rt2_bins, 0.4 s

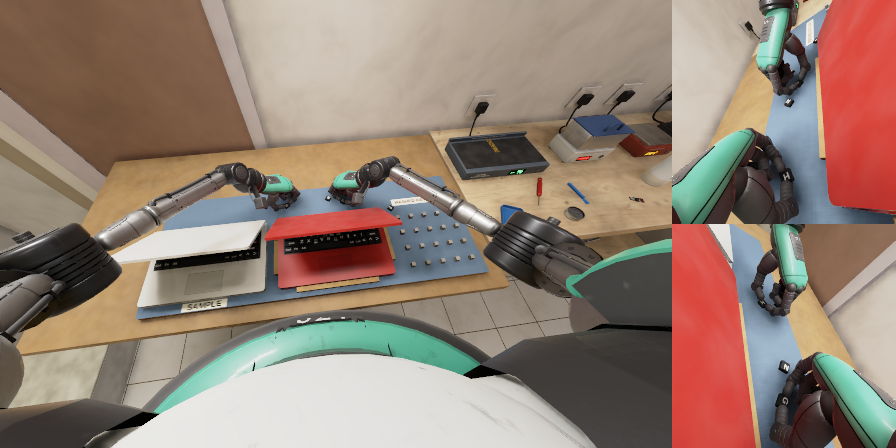R 530 -85 862, 1 0 -100, 62 79 0, 4, tips 18 32 106, 19 60 108, 7 43 70, -10 40 63, -21 39 56. L 534 101 864, 0 0 -100, -51 86 1, 4, tips 18 -32 106, 18 -60 108, 6 -44 71, -10 -40 63, -21 -39 57. Base. Head -7 58. Camera 71 -8 1465, 53 -6 -85, -11 -99 0

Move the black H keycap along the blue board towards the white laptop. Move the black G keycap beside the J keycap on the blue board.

0 130 120 141 128 128 131 255 128 128 128 128 128 128 128 128 125 128 128 126 128 128 126 128 152 145 128 128 116 255 128 128 128 128 128 128 128 128 126 128 128 126 128 128 126 128 128 128 128 128
